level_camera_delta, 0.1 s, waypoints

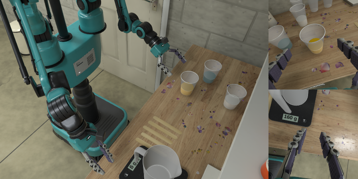R -105 728 315, 42 87 -28, -56 0 -83, 39. L 215 725 791, 66 50 -56, -65 0 -76, 116. Camera 844, 0 74 67, 100 0 0

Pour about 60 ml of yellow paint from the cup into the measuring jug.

R481494498500500501577 L500500500500500500500
